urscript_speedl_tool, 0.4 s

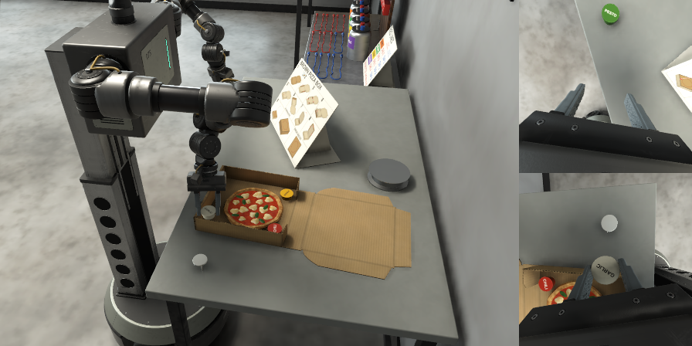R -158 893 937, 1 94 -34, -100 0 -2, 46. L -151 903 1750, 22 94 27, 78 0 -63, 72. Base. Camera 1022, 0 62 78, 100 0 0

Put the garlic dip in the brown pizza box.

speedl(in_tool([-0.002, -0.002, 0.000, 0.00, 0.00, 0.00]), a=5) # right
rq_move(158) # right
speedl(in_tool([-0.001, -0.001, -0.002, 0.00, 0.00, 0.00]), a=5) # left
rq_move(88) # left
set_base([0.005, 0.000, -0.220])
